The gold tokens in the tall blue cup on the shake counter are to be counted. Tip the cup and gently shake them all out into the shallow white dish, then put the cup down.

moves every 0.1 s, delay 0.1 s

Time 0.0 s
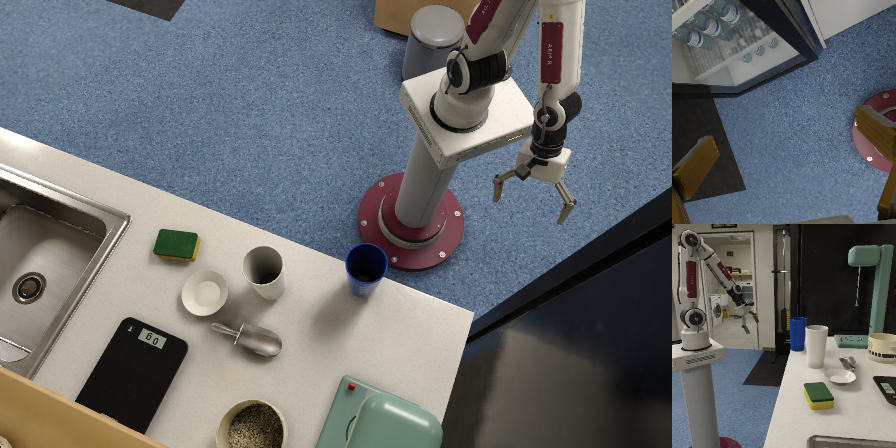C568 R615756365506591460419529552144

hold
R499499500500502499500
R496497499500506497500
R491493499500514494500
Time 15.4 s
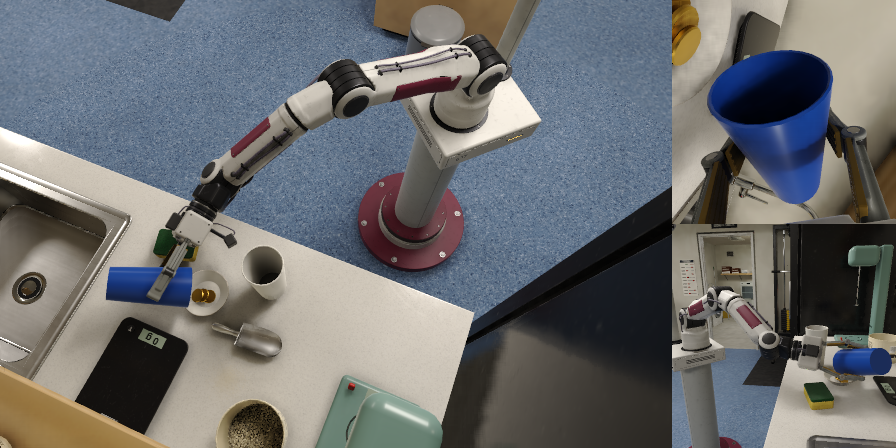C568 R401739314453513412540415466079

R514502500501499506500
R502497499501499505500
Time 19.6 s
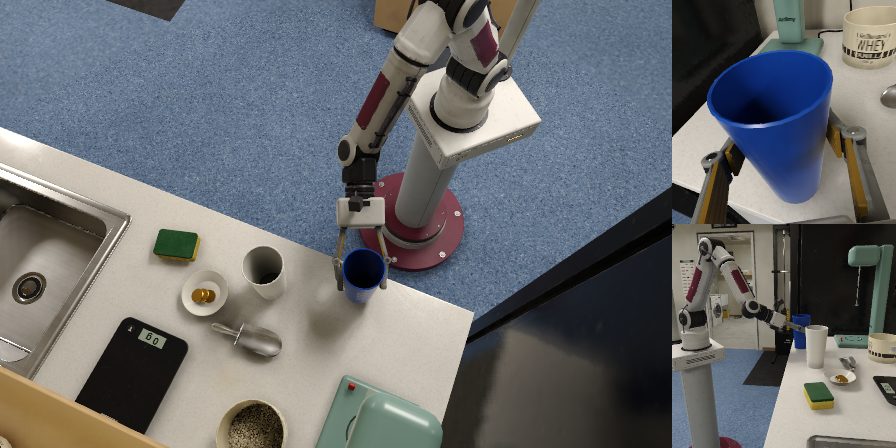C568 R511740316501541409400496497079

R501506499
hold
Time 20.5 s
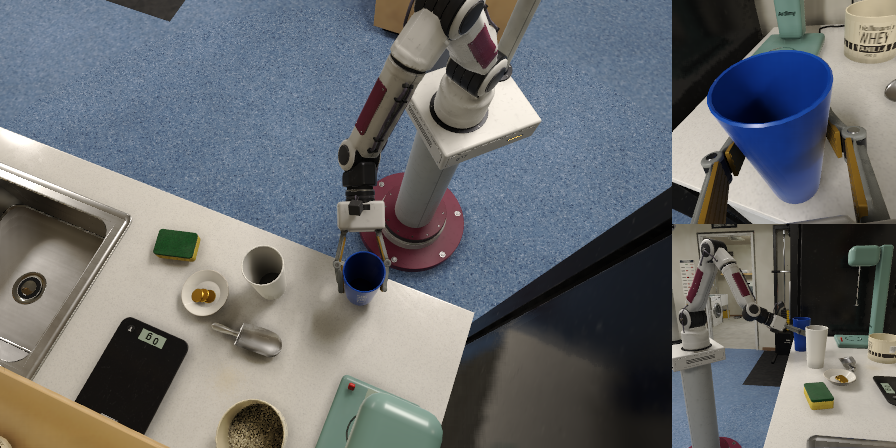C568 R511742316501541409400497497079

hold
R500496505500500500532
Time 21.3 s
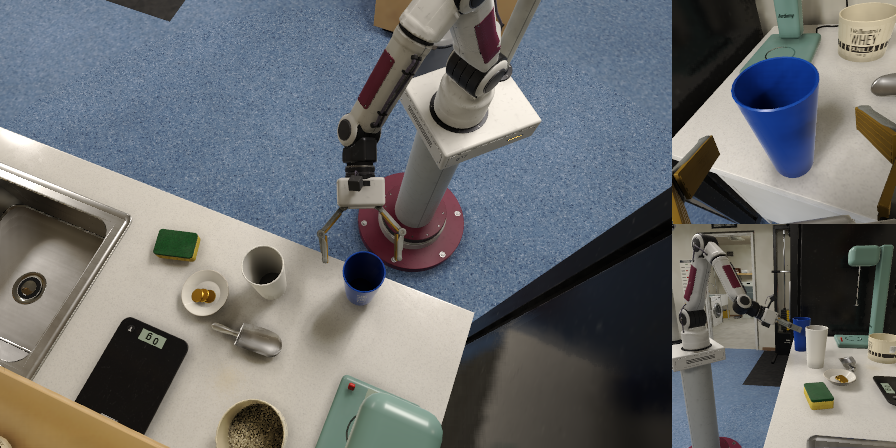C568 R511735327501543410400497497144

R499478533503500500500
R499487520
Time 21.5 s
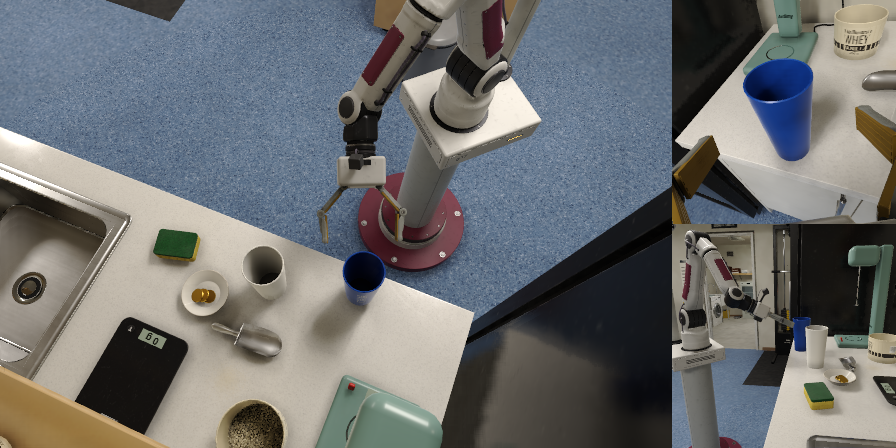C568 R511729336501546411400497497144

hold
R500498503501500500500
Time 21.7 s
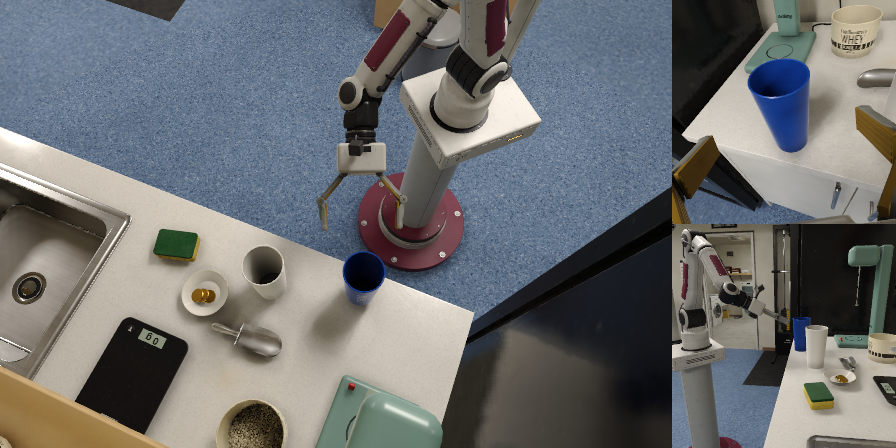C568 R511725341501547412400497497144

R500500500
hold
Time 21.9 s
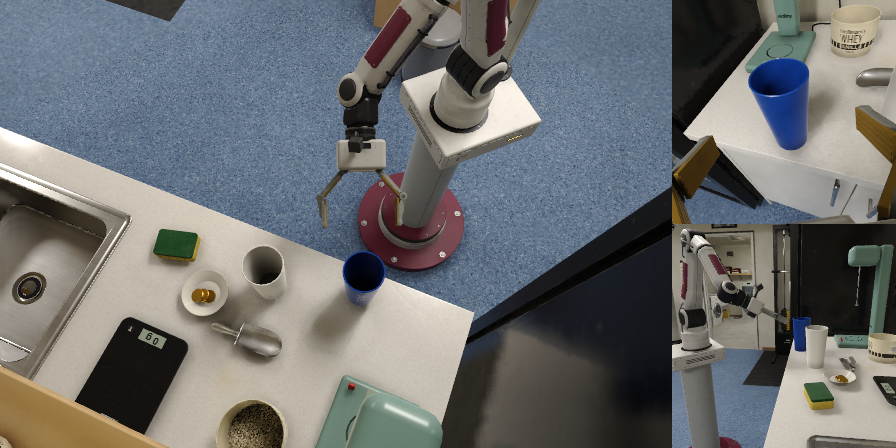C568 R511724343501548412400497497144

hold
hold
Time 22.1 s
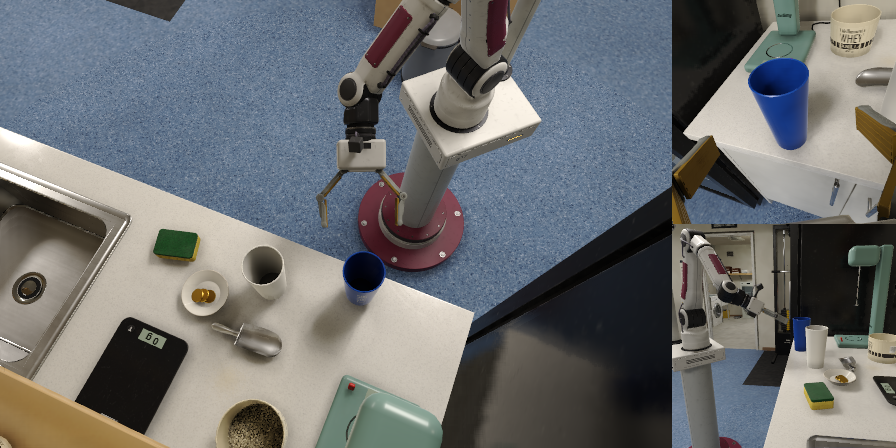C568 R511724343501548412400497497144

hold
hold
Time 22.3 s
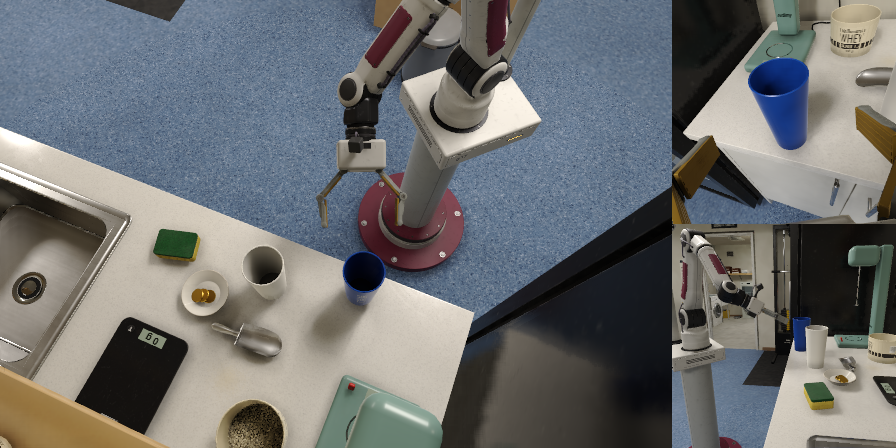C568 R511724343501548412400497497144

hold
hold
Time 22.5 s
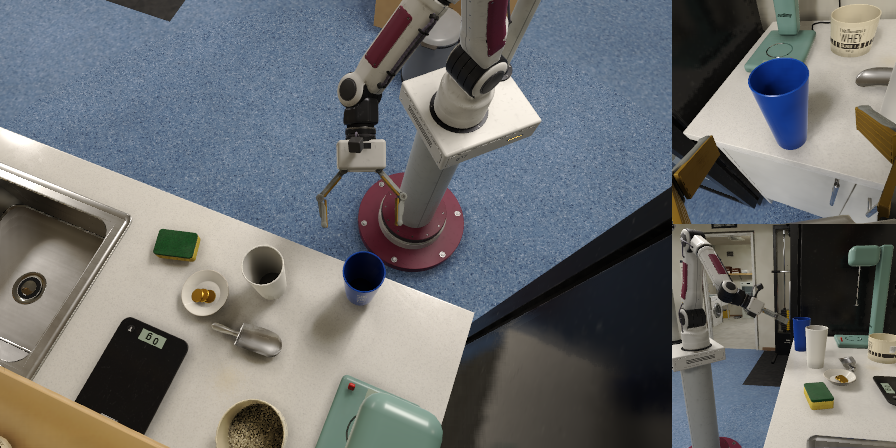C568 R511724343501548412400497497144

hold
hold
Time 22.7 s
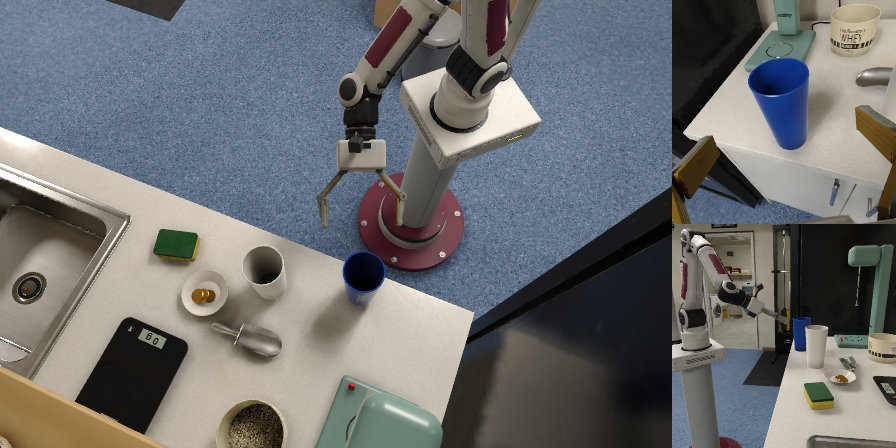C568 R511724343501548412400497497144

done
